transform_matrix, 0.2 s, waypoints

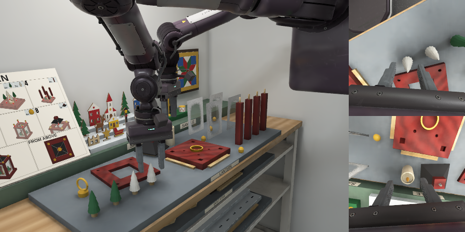R 587 -24 127, -1 0 -100, -27 96 0, 56. L 427 233 72, -1 0 -100, 50 87 0, 44. Base. Camera -82 719 391, 64 -73 -26, -76 -65 -3
right matrix: -0.964 -0.266 -0.009 0.587 -0.266 0.964 -0.003 -0.024 0.009 -0.001 -1.000 0.127; gripper: 0.056
left matrix: -0.867 0.498 -0.007 0.427 0.498 0.867 0.004 0.233 0.008 0.000 -1.000 0.072; gripper: 0.044
base: 0.000 0.000 0.000

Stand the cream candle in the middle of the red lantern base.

right matrix: -0.964 -0.265 -0.003 0.588 -0.265 0.964 -0.002 -0.025 0.004 -0.001 -1.000 0.123
left matrix: -0.868 0.497 -0.005 0.426 0.497 0.868 0.003 0.233 0.006 0.000 -1.000 0.069
